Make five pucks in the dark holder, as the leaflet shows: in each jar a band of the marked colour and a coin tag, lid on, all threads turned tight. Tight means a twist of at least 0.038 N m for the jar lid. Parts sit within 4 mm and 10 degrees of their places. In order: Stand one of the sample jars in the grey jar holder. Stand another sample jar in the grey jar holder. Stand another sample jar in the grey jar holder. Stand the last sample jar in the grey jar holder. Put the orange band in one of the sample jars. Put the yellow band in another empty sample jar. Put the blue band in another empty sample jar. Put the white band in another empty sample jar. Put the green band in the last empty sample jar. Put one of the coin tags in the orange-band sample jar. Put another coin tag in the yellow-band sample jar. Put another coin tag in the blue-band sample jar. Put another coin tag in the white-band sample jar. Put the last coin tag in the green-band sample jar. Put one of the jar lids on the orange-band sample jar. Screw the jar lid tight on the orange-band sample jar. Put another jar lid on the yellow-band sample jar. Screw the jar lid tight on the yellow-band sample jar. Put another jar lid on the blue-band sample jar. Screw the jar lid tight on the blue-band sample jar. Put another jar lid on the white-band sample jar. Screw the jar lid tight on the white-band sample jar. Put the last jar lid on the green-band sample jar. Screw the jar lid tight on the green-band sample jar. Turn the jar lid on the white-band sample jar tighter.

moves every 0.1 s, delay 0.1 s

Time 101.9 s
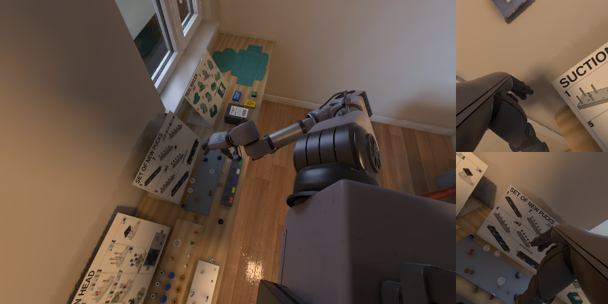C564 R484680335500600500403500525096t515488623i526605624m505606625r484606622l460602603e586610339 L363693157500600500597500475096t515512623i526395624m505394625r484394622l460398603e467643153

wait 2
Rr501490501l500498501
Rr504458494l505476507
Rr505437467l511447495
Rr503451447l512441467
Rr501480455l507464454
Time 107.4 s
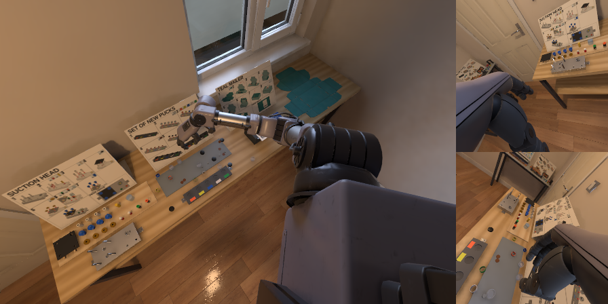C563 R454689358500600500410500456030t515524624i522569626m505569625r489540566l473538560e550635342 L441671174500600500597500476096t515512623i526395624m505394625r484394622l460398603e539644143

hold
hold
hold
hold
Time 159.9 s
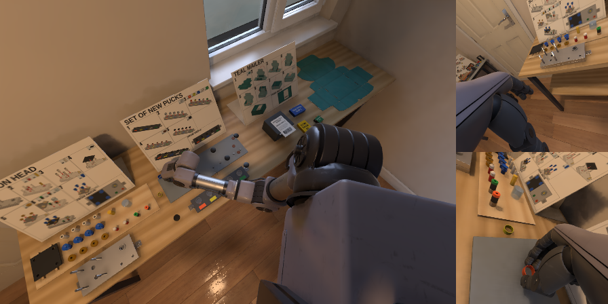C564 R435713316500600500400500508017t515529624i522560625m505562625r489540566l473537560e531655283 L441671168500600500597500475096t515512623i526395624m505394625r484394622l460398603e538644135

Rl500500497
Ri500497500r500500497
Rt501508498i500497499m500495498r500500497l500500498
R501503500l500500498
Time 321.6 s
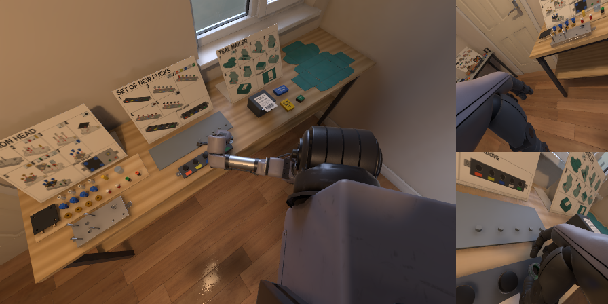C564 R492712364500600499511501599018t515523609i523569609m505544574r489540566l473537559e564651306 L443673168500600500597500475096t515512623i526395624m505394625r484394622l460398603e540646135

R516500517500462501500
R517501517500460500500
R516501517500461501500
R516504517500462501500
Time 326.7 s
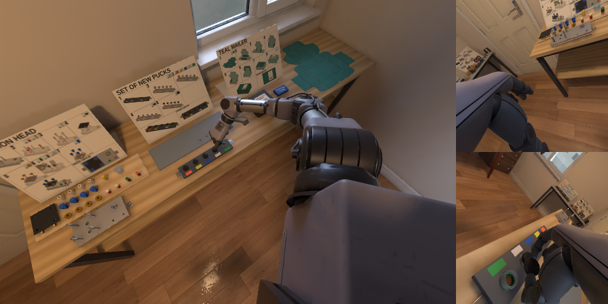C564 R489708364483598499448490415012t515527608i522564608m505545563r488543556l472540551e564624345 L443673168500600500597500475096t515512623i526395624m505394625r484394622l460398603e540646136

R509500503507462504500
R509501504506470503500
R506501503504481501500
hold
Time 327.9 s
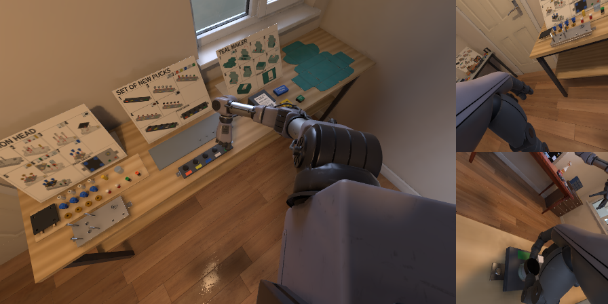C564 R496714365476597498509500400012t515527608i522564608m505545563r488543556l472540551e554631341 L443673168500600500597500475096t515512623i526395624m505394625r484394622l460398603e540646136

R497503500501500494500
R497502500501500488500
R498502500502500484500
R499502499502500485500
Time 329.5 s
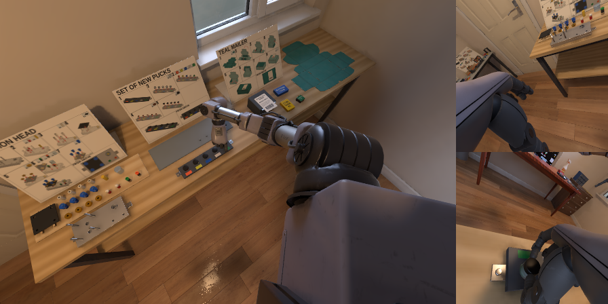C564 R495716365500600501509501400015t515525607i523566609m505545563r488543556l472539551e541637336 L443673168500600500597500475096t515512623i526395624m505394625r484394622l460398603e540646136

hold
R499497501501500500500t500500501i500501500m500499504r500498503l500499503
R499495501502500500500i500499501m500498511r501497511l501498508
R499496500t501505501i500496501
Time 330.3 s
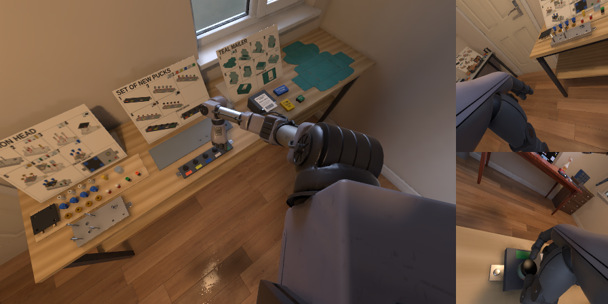C564 R495714365500600502509502400013t516526609i523565610m505543574r489540566l473537559e542636336 L443673168500600500597500475096t515512623i526395624m505394625r484394622l460398603e540646136

Rt501514495i499487493m500500497r500500497l500500498
Rt503521491i499483489
R500501500500504500500m500500497r500500497l500500497
R500503500500524500500t504522491i499481489m500500497r500500497
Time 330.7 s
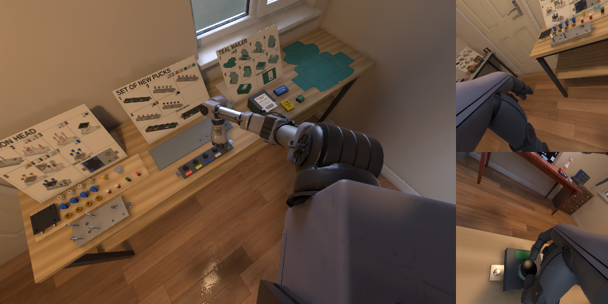C564 R495714365500600502509502400012t514526608i522563609m505543571r489540564l473537557e542636336 L443673168500600500597500475096t515512623i526395624m505394625r484394622l460398603e540646136

R501504500501545500500m500500497r500500497l500500498
R502505500500556501500m500500497r500500497l500500498
R502505500500558501500
R502505499499554501500m500500497r500501497l500501498
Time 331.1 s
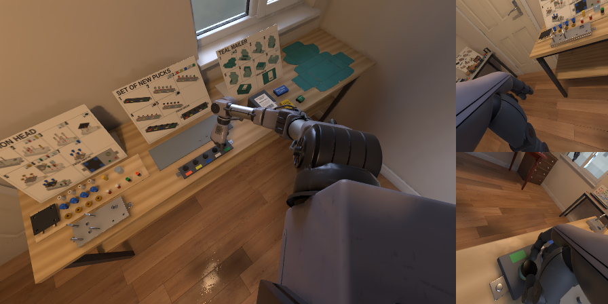C563 R495710368502600503454503411011t514526608i522563609m505543568r489540560l473537555e558626343 L443668171500600500597500475096t515512623i526395624m505394625r484394622l460398603e540641138

R503506499500551501500
R503506499500547501500
R503506499500540501500m500501498r500501499l500501498
R503506498500536501500
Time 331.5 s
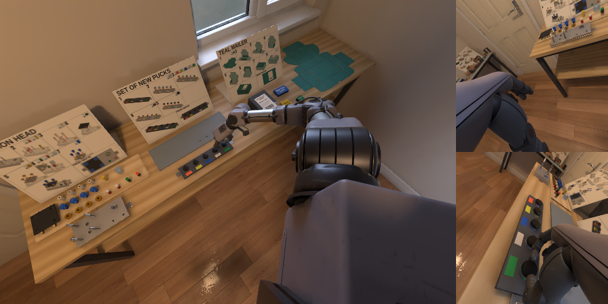C563 R495710368503600501405504469011t513527608i522563609m505543565r488541557l473538553e575618344 L443668171500600500597500475096t515512623i526395624m505394625r484394622l460398603e540641138

R503505498500535501500
R503505498501536501500t505521491m500501499r500501499l500501499
R503505497501536501500
R503505497501539501500
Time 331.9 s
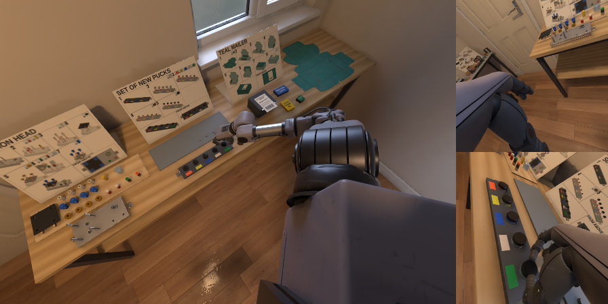C564 R495715366503600499402503522012t513527608i522563610m505545563r488542556l472539551e583627332 L443673168500600500597500475096t515512623i526395624m505394625r484394622l460398603e540646135

R503505498500544500500
R503505498500548500500
R503505497501552500500
R503505497501557500500
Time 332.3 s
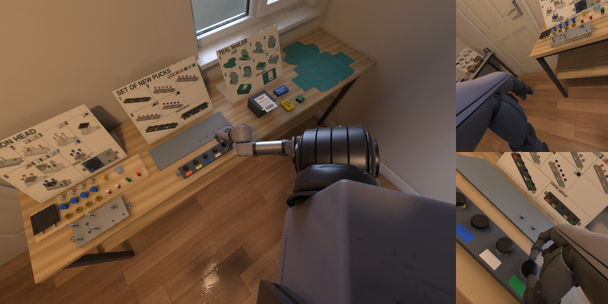C564 R496715366501600498435503576012t513527608i522563610m505545562r488543556l472540551e583638319 L443673168500600500597500475096t515512623i526395624m505394625r484394622l460398603e540646136

R502505497501557499500
R502505496500557499500
R501505496500558499500
R501505496500555499500t504516494i499484492
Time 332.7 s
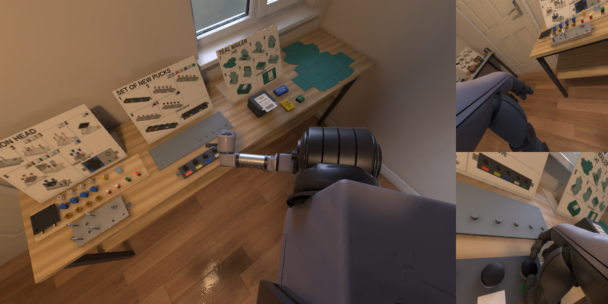C564 R497715365499600498515502599012t513527608i522563610m505545562r488543556l472540551e567650307 L443673168500600500597500475096t515512623i526395624m505394625r484394622l460398603e540646136

R500503497500533499500t501506499i499494498
R500502498t500499500i500501500
R500501499
R500501500500501499500t500498500i500501500
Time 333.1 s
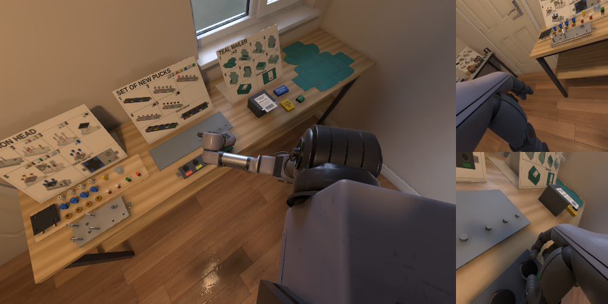C564 R497715365498600499562502578012t512527608i522564610m505545562r488543556l472540551e553653306 L443673168500600500597500475096t515512623i526395624m505394625r484394622l460398603e540646136

R499500500t500498500i500501500
Rt500496500i500503500
R500500500i500504500
R500499501500496500500t500499500
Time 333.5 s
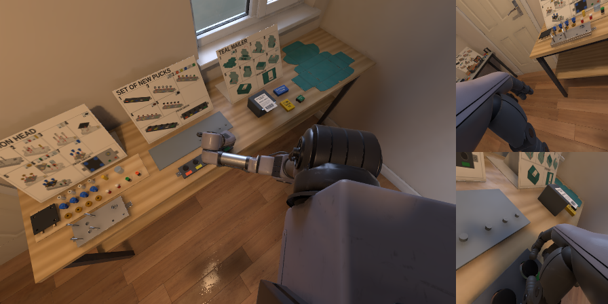C564 R496715365499600499563502578016t512524608i523566610m505545562r488543556l472540551e552653306 L443673168500600500597500475096t515512623i526395624m505394625r484394622l460398603e540646136

R500498502500476500500t501501500i500503500m500499504r500499503l500499503
R500499502500454500500t502501501i500501500m500499506r500498506l500499504
R502500501500445500500t502500501m500500506r500497507l500499505
R500498502500443500500t502500500m500500506r500499506l500499505
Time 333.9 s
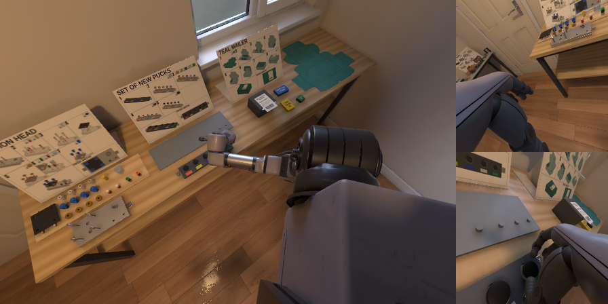C564 R496715366500600498531502595018t513523608i523570610m505544566r488541559l473539553e562652307 L443673168500600500597500475096t515512623i526395624m505394625r484394622l460398603e540646136

R498498502500443500500m500500505r500500504l500499504
R499499501500443501500m500499504r500500503l500499503
R499500500499444501500
R499499500499447501500
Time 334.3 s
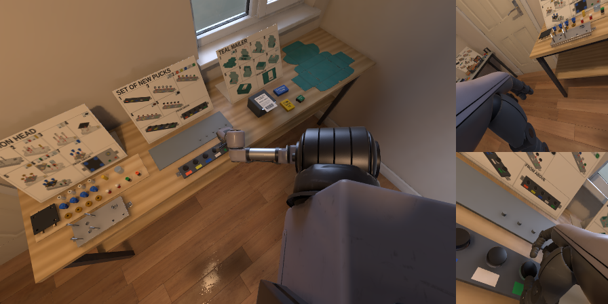C564 R496714366502600499448502585018t515523608i523570610m505544573r489540565l473538559e580640316 L443673168500600500597500475096t515512623i526395624m505394625r484394622l460398603e540646135

R498499500499453501500
R499499500499461501500
R499500500499463501500
R499500501500464500500
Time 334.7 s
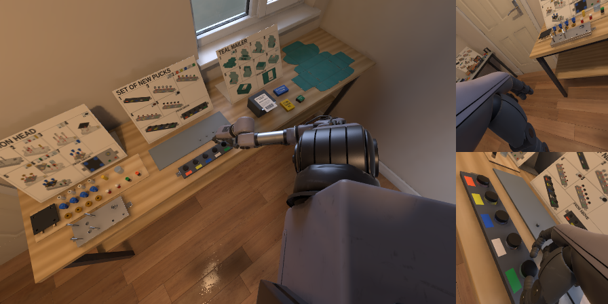C564 R496714366503600500405503531018t515523608i523570610m505543574r489540566l473537559e584629330 L443673168500600500597500475096t515512623i526395624m505394625r484394622l460398603e540646136

R498499500500465500500
R498499499499465500500
R499499499499461499500
R499499499499454499500
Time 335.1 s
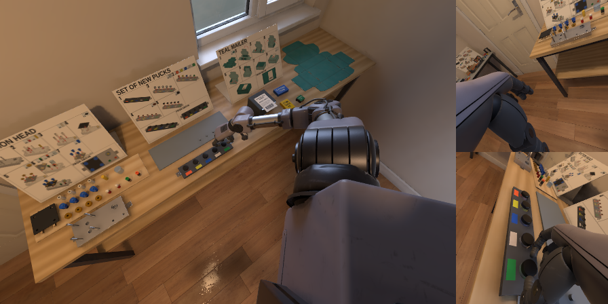C564 R495715366502600502403503478018t515523608i523570610m505543574r489540566l473537559e578622341 L443673168500600500597500475096t515512623i526395624m505394625r484394622l460398603e540646136

R498500498498448500500
R497500497498445500500
R499501497499443499500
R500501497499443499500
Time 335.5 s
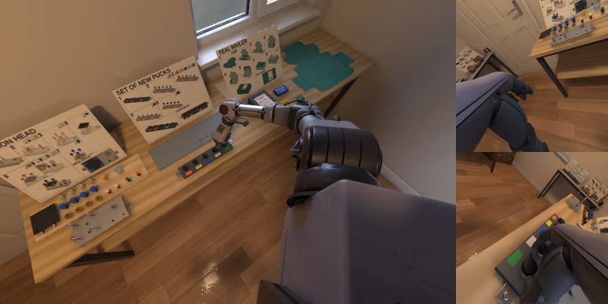C564 R495715366501600503444503417018t515523608i523570610m505543574r489540566l473537559e561629341 L443673168500600500597500475096t515512623i526395624m505394625r484394622l460398603e540646136

R500499497499449499500t501502500i500497500
R499498498499470498500t500505500i499495500
Ri499495500
Rt500503500i500495500
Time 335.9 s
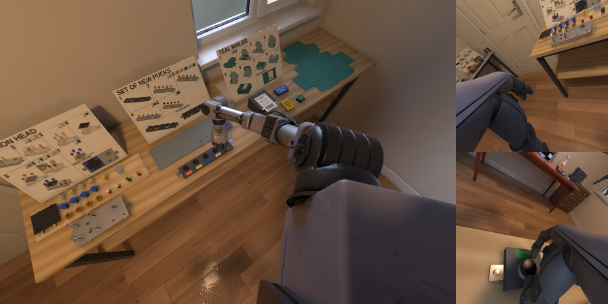C564 R495715365499600502508502400015t516525608i523567610m505543574r489540566l473537559e542636336 L443673168500600500597500475096t515512623i526395624m505394625r484394622l460398603e540646136

Rt501502499i500495498
Rt502510496i499489494m500500497r500500497l500501498
Rt503518492i499483489l500500497
Rt503519492m500500497r500500497
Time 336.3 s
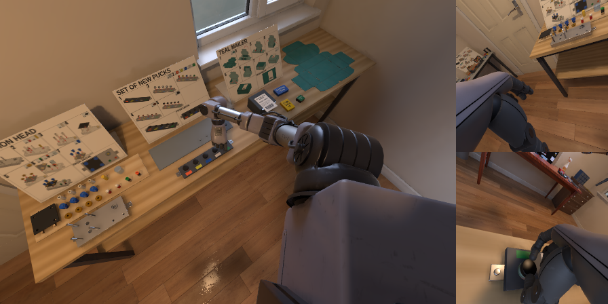C564 R495715365500600502509502400012t515526608i522564609m505543573r489540565l473538559e541637336 L443673168500600500597500475096t515512623i526395624m505394625r484394622l460398603e540646136

R500501500500507500500t503521491i498481489m500500497r500500497l500500498
R500503500501528500500t504521491m500500497r500500497l500500498
R501505500501548501500m500500497r500500497l500500498
R502505500500556501500m500500497r500501497l500500498
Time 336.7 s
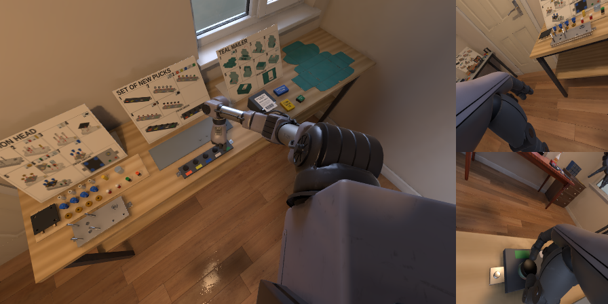C564 R495715365501600503490503401011t513527608i522564609m505543569r489540561l473538555e547635338 L443673168500600500597500475096t515512623i526395624m505394625r484394622l460398603e540646136

R502505499499558501500
R502506499499554501500m500500497r500501498l500501498
R503506499500551501500
R503507498500545501500
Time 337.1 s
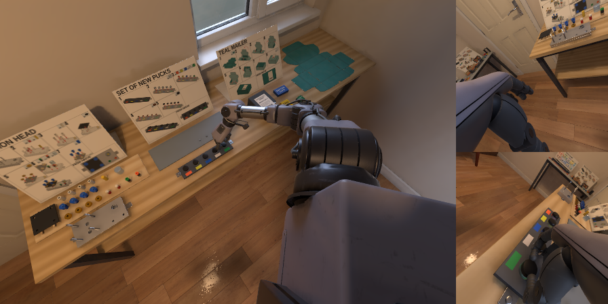C563 R495710368503600502420503440011t513527608i522564609m505543565r488541558l473538553e568621344 L443668171500600500597500475096t515512623i526395624m505394625r484394622l460398603e540641138

R503507497500538501500m500501499r500501499l500501499
R504507497500537501500
R503507497501536501500
R503507496501536501500
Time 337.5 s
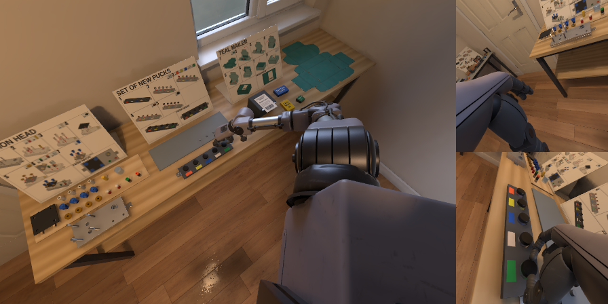C564 R495715366503600500400503498012t513527608i522564609m505544563r488542556l472539552e580624337 L443673168500600500597500475096t515512623i526395624m505394625r484394622l460398603e540646135

R503507496500536501500
R503507496500540500500
R503507496501545500500
R503507496501549500500
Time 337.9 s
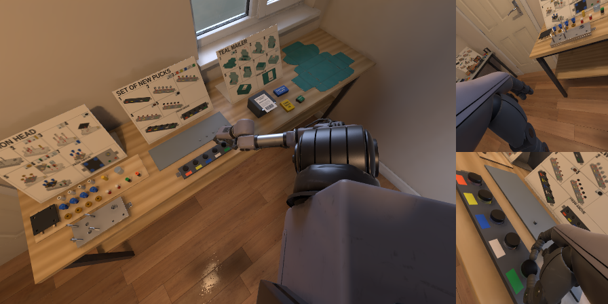C564 R496715366502600498415503552011t512527608i522564609m505544563r488542556l472539552e584633325 L443673168500600500597500475096t515512623i526395624m505394625r484394622l460398603e540646135

R503507496500554500500
R503507496500557500500
R503507495501558499500
R502507495500557499500
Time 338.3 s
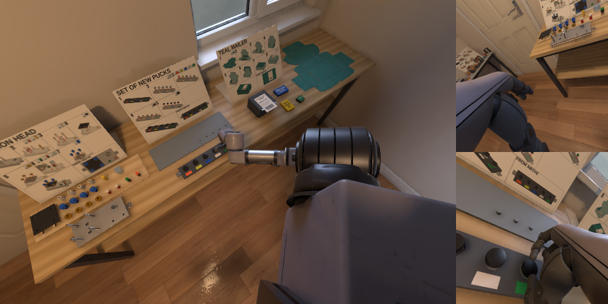C564 R496715366500600497477502597011t511527607i522564609m505544563r488542556l472539552e576645311 L443673168500600500597500475096t515512623i526395624m505394625r484394622l460398603e540646136

R501507495500558499500
R501507494500551499500
R501506495500529498500
hold
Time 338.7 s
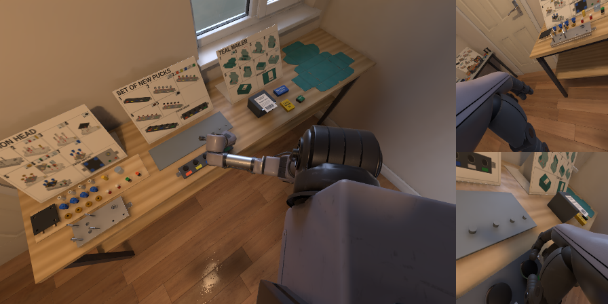C564 R497715365497600499556502583011t511527607i522564609m505544563r488542556l472539552e555653306 L443673168500600500597500475096t515512623i526395624m505394625r484394622l460398603e540646136

hold
hold
R500504498
R500502499t505515494i499485492r500501499l500501499
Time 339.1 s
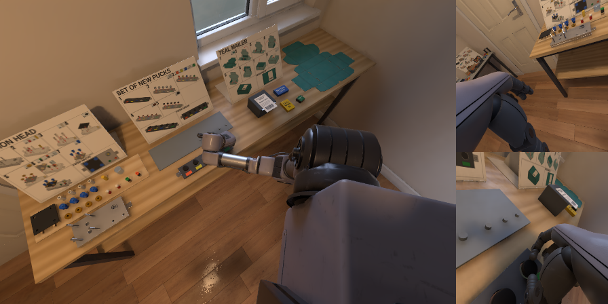C564 R497715365499600499562501578011t512527607i522564609m505544563r488542556l472539552e553653306 L443673168500600500597500475096t515512623i526395624m505394625r484394622l460398603e540646136

R499501500t501505499i499494498r500501500l500501500
R499500500t499500500i500501500r500499500l500499500
Rt500499500r500499501l500499501
Rt500498500i500501500
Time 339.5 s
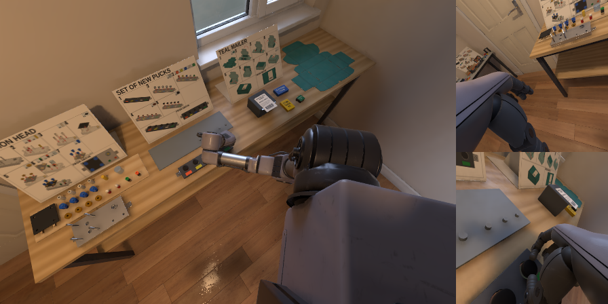C564 R497715365499600499562501578011t512527608i522564609m505544563r488543556l472540551e552653306 L443673168500600500597500475096t515512623i526395624m505394625r484394622l460398603e540646136

Ri500501500
Rt500496500i500503500
Rt500497500i500504500
R500499501t500499500
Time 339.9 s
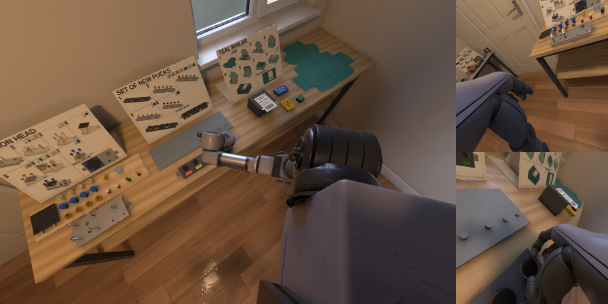C564 R497715365499600499562501578017t511524608i523567610m505544563r488542557l472539552e552653306 L443673168500600500597500475096t515512623i526395624m505394625r484394622l460398603e540646136

R500495501t502500500i500502500m500499505r500499504l500499503
R500493500500499500500t503500501m500499507r500499505l500499505
R498495499500491500500m500499507r500498506l500499505
R496497498500481500500t502500500m500500506r500499505l500499504
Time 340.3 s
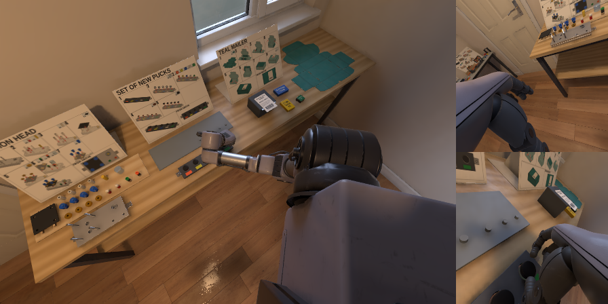C564 R496713365499600499560502580018t514523608i523570610m505543569r489541561l473538556e553653307 L443673168500600500597500475096t515512623i526395624m505394625r484394622l460398603e540646136

R495499496500471500500t501500500r500500504
R493499496500464500500t501500500l500500502
R492500496501461500500r500500501
R492500495501460501500m500500501
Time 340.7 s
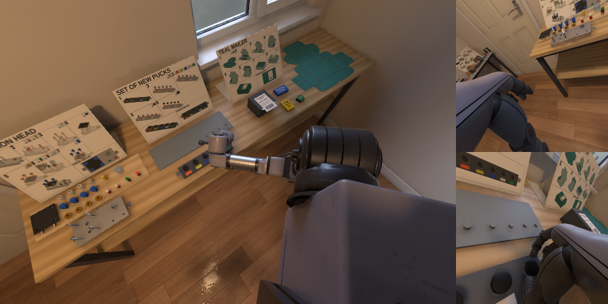C564 R493712364500600499518501598018t515523608i523570610m505543574r489540566l473538559e561652305 L443673168500600500597500475096t515512623i526395624m505394625r484394622l460398603e540646136

R492500495500461501500
R492500496500461500500
R491500496500459500500
R492500495499460501500
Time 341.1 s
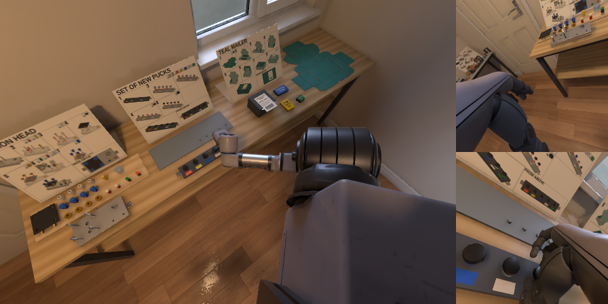C564 R490713362502600500459501591018t515523608i523570610m505543574r489540566l473538560e573648308 L443673168500600500597500475096t515512623i526395624m505394625r484394622l460398603e540646136

R492500495499460501500
R492499496499461500500
R492499496499460500500
R492500496499461500500
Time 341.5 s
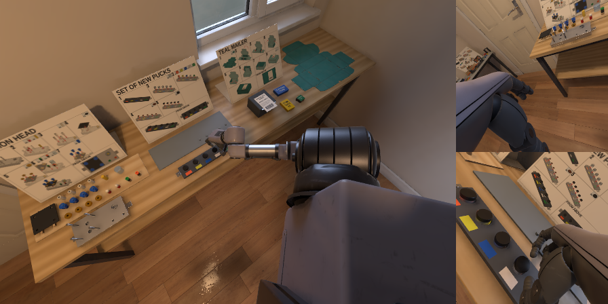C564 R486713359502600500414502551018t515523608i523570610m505543574r489540566l473538560e579641318 L443673168500600500597500475096t515512623i526395624m505394625r484394622l460398603e540646136

R493500497499468500500
R494499498499476500500
R497499499499487500500
hold
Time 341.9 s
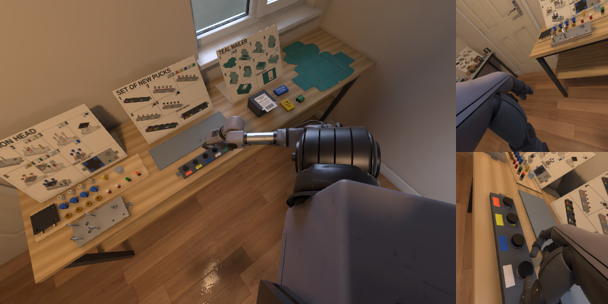C564 R484712358502600501401502510018t515523608i523570610m505543574r489540566l473538560e577635327 L443673168500600500597500475096t515512623i526395624m505394625r484394622l460398603e540646136

R500500499499499500500
R500500500
hold
R500501500
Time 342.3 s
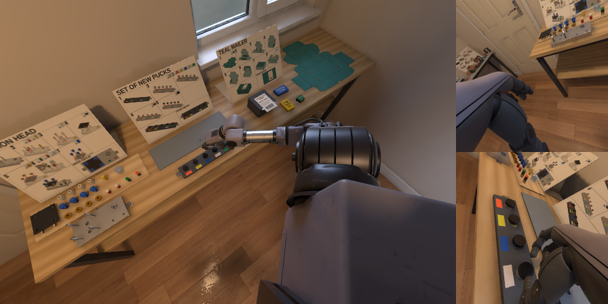C564 R483712358502600500400502508018t515523608i523570610m505543574r489540566l473538560e577634329 L443673168500600500597500475096t515512623i526395624m505394625r484394622l460398603e540646136

R500504499
R500507499
R500506500
R500504500t500502500i500498500
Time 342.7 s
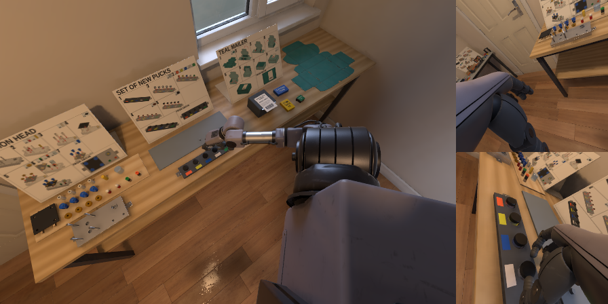C564 R483714358502600500400502508018t515523608i523570610m505543574r489540566l473538560e576635328 L443673168500600500597500475096t515512623i526395624m505394625r484394622l460398603e540646136

R500502500t500505500i499495500
hold
Rt500501500i499495500
R500500500t500497500i499495500
